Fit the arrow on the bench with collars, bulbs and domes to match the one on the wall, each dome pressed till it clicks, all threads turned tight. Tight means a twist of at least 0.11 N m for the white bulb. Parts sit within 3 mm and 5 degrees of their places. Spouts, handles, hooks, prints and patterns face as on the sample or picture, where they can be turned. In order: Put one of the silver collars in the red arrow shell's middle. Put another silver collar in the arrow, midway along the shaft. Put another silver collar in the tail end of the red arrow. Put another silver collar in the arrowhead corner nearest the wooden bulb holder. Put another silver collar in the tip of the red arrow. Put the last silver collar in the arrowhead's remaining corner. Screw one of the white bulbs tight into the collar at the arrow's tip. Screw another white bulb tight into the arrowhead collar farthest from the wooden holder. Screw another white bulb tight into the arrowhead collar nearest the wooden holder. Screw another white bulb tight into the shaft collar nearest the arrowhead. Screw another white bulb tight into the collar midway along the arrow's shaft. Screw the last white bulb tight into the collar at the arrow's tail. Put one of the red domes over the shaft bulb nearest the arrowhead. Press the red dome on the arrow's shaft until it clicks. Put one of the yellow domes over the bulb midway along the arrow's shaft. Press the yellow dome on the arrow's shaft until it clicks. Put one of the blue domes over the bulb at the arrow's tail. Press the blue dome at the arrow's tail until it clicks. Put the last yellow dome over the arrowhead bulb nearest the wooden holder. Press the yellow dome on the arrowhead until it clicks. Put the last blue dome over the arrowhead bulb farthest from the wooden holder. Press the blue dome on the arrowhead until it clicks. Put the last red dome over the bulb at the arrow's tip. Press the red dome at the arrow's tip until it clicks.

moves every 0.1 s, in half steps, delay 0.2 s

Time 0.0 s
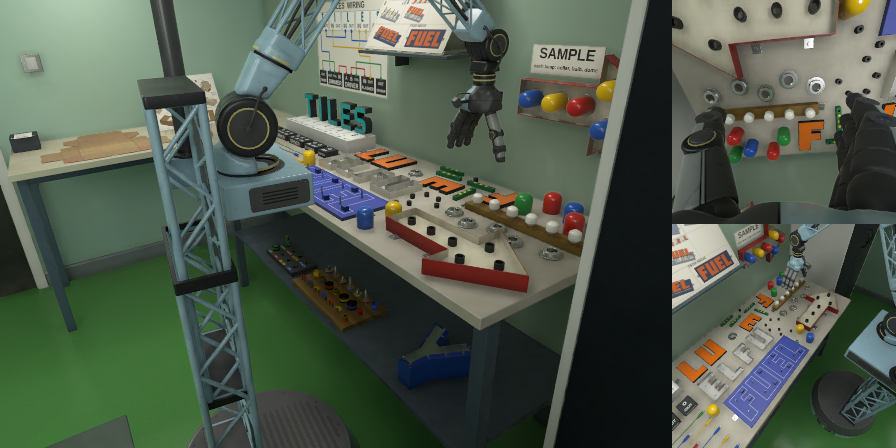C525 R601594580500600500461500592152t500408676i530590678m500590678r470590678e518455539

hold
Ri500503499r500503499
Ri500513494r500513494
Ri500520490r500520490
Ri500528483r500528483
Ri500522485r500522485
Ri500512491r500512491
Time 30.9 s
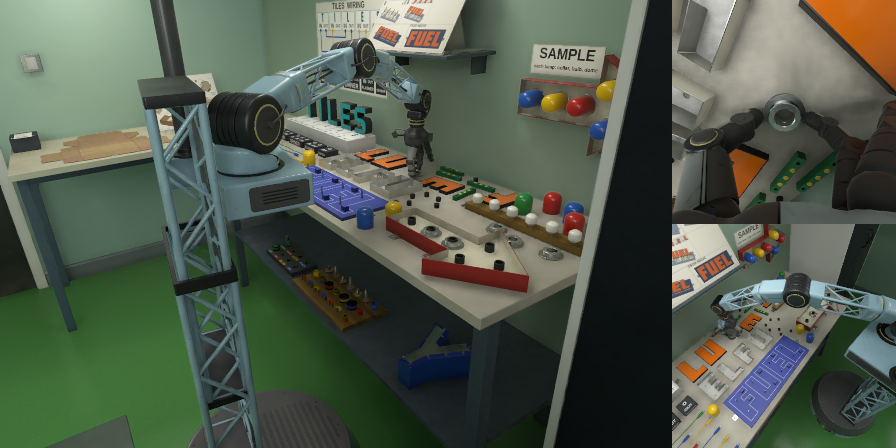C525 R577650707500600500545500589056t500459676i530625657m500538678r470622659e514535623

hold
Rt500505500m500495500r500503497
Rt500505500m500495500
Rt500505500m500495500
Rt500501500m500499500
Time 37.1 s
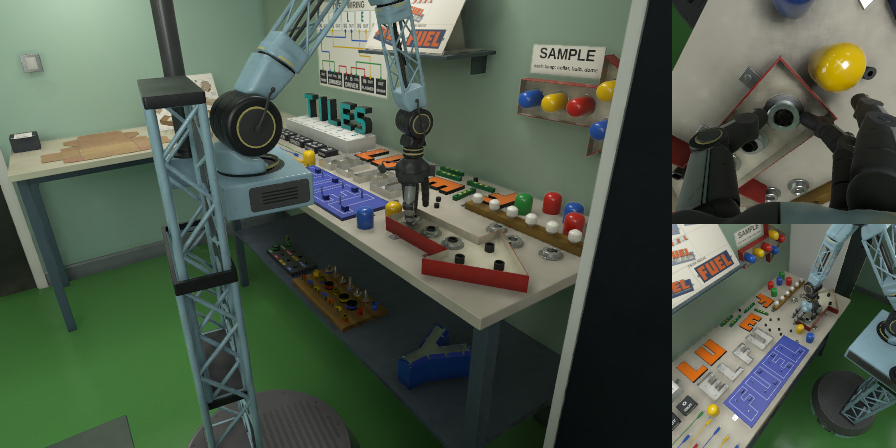C525 R553642576500600500529500596043t500466676i530596676m500532678r470597676e520463561

R500506500
hold
hold
Rt500506499m500490498
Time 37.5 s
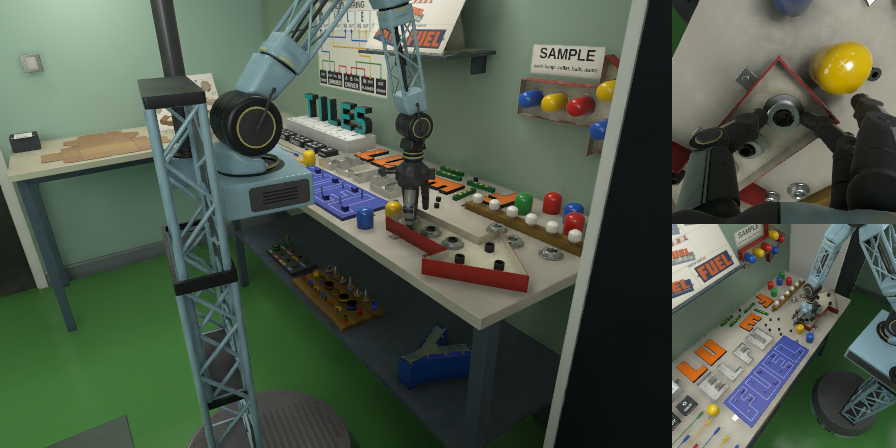C525 R553644576500600500529500596043t500466676i530596676m500532678r470597676e522465562

Rt500502499m500497499
Rt500499500m500501500
hold
Rt500499500m500501500
Rt500498500m500501500
Rt500497500m500502500
Rm500502500
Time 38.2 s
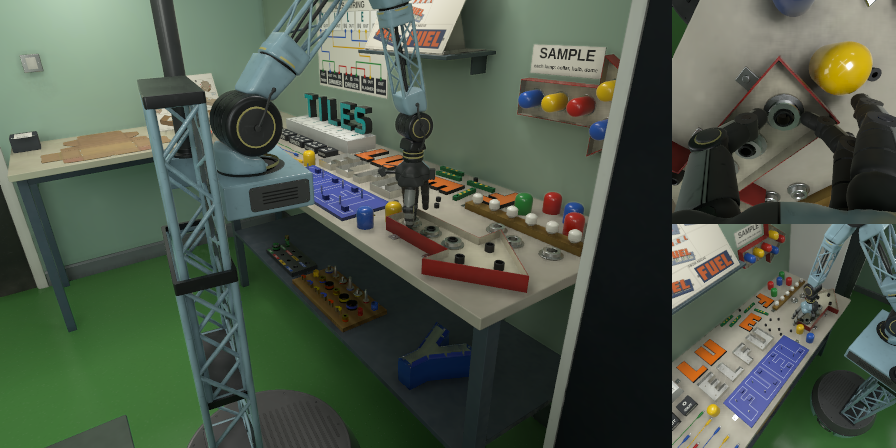C525 R553644576500600500529500596047t500464676i530596676m500534678r470597676e521465562

Ri500513493m500502500r500512493
Ri500520488r500520488
Ri500520487r500520487
R501492498i500514490r500514490
R504482499500498500500i500511491
R519466497500492500500r500509492
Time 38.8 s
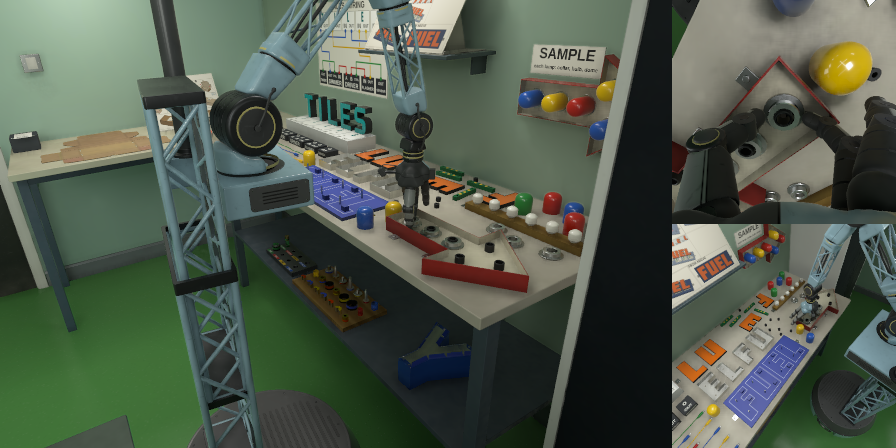C525 R553644576500600500529500596050t500462676i530613667m500536678r470615665e521465562

R538458496500486500500i500505496r500505496
R560464494500476500500i500503498r500505496
R577478492500470500500r500504496e517504476
R589490491500466500500e534518476
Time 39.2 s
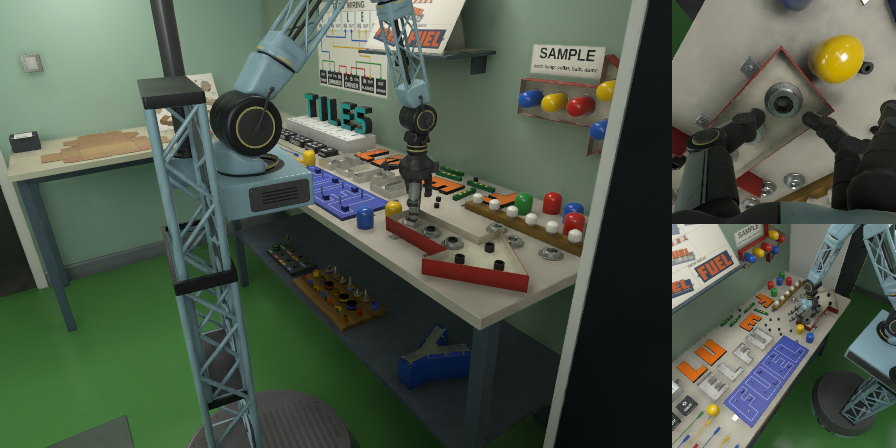C525 R559637576500600500522500598050t500462676i530624657m500536678r470622660e519461556

R593498492500464500500r500503497
R594500490500464500500r500504496
R592500490500464500500i500501499
R594500490501464498500
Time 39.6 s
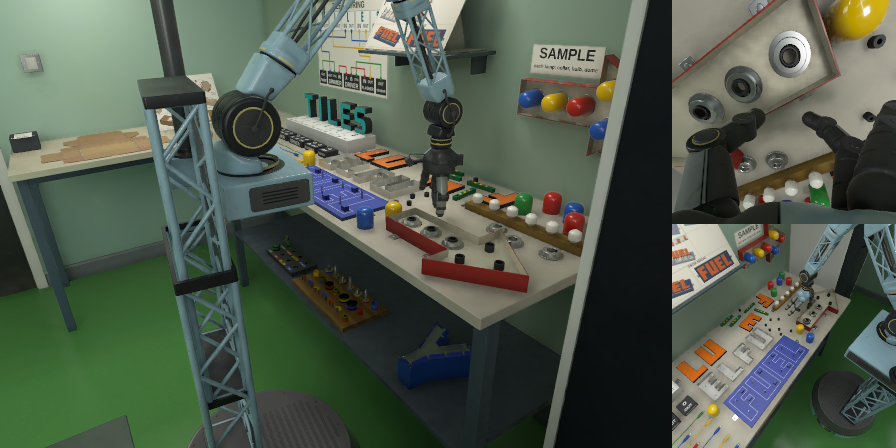C525 R577635574500600500496500600050t500462676i530624658m500536678r470621660e528466551

R594500490501464498500r500505496
R592502490500464500500
R591504492500464500500i500502498r500503497
R585514492501468498500
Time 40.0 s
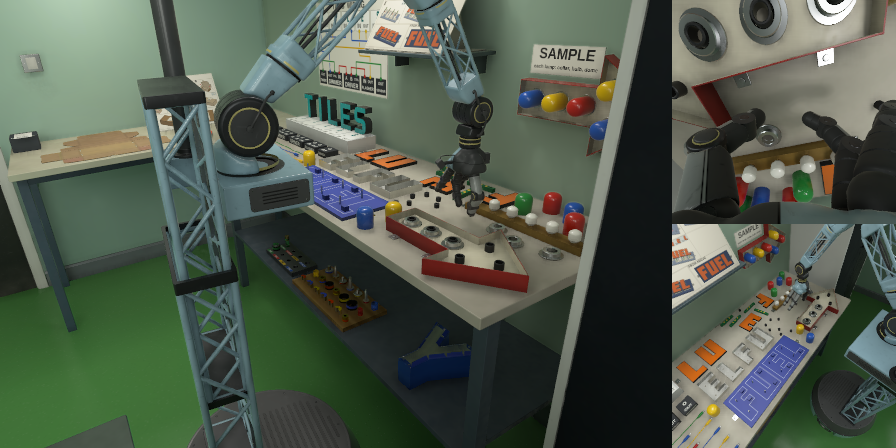C525 R597635572500600500470500595050t500462676i530623658m500536678r470624658e538473544

R574522493501472498500
R552524493501480498500
R532522498501488498500
R515514498501494498500
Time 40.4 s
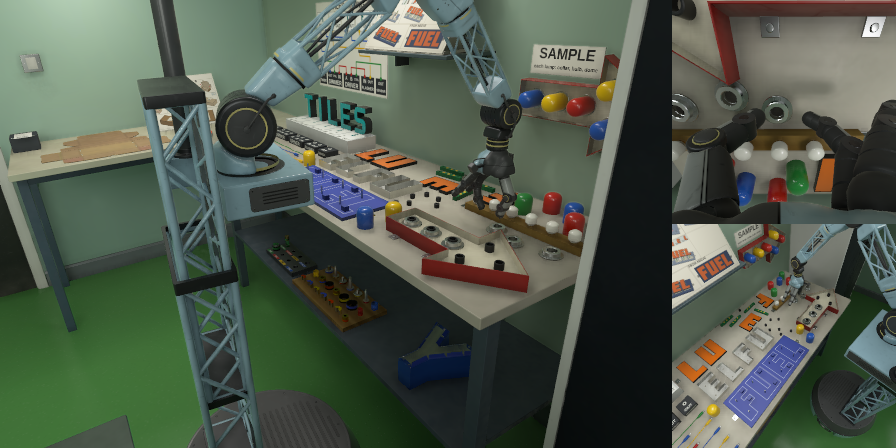C525 R613638570499600500451500587050t500462676i530623659m500536678r470625656e545481540

R504510499
R500506500
hold
hold
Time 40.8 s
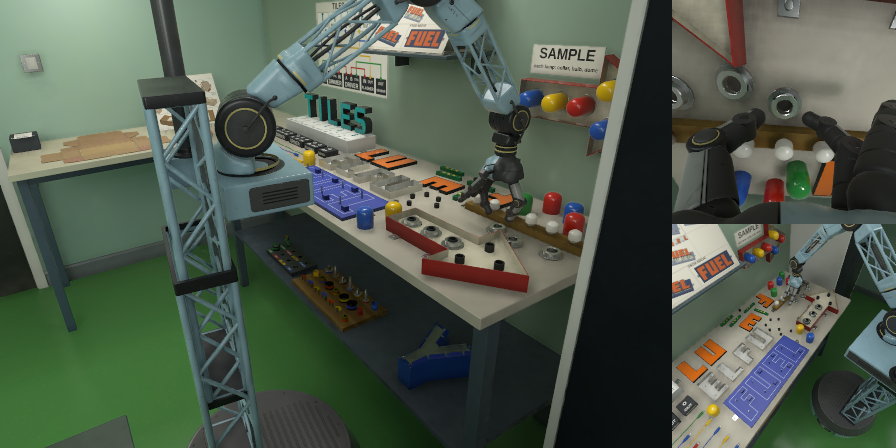C525 R617641570500600500445500584050t500462676i530623659m500536678r470625656e548485539

hold
hold
R500516500t500497500m500503500
R499530502
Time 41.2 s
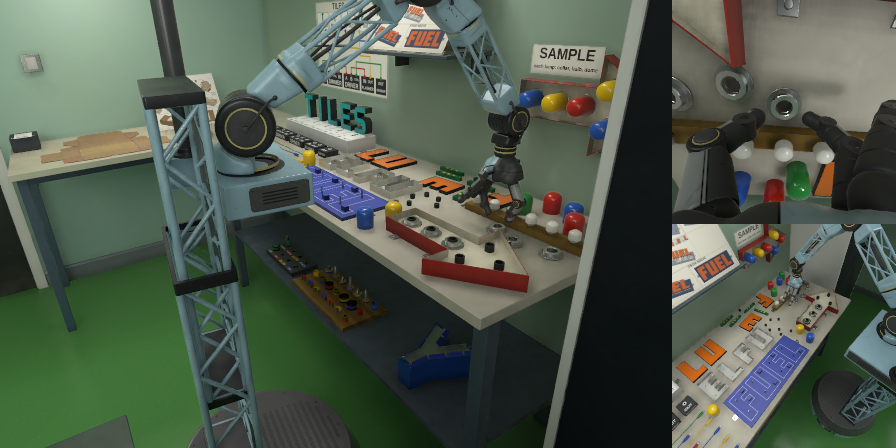C525 R617642570500600500446500584050t500462676i530623659m500536678r470625656e548485539

R499536502
R500530500
R500522500
R500514500
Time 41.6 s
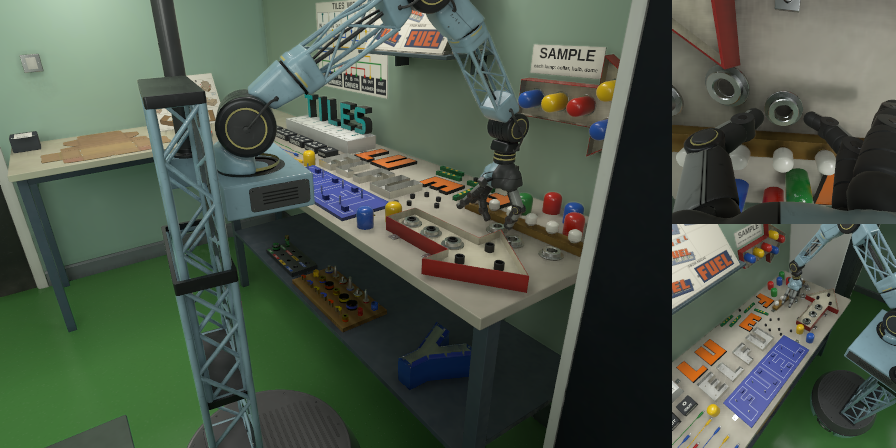C525 R617648570500600500446500584055t500460676i530623659m500538678r470625656e551489540

R500508500
hold
hold
Rt500501500i500502498m500498500
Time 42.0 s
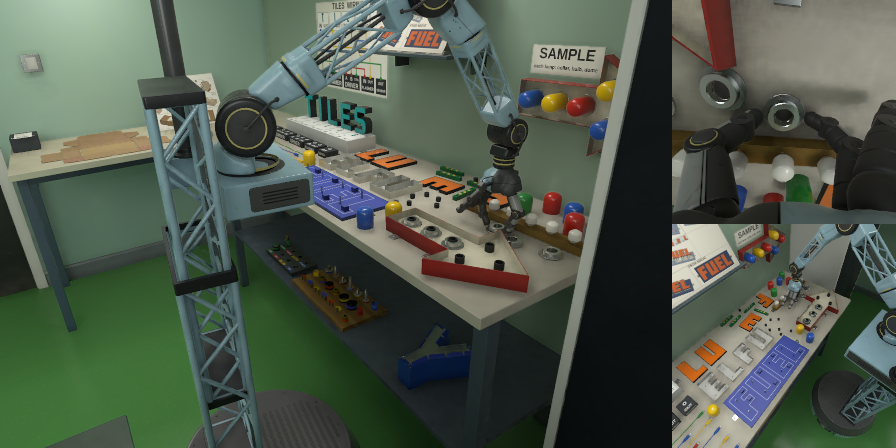C525 R617650570500600500446500584056t500460676i530623659m500538678r470625656e552491540

Rt500505500m500495500
hold
Rm500494500
Rt500505500m500494500
Rt500505500m500494500
Rm500494500
